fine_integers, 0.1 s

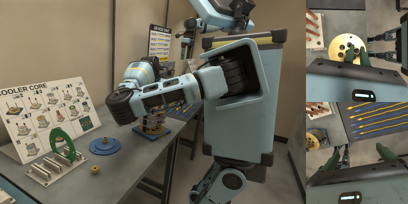R 339 -369 405, 0 0 -100, 0 -100 0, 110. L 332 -1 210, -13 -48 -87, -96 27 0, 18. Base. Camera -27 836 493, 41 -85 -32, -89 -46 9
33931,-36869,40538,31406,-32,25,11000,33150,-127,20988,16302,-21433,4335,1763,0,0,0

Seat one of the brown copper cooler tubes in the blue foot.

33918,-36868,40543,31406,-32,25,11000,33157,-137,17615,16317,-21435,4330,946,5,-4,-1
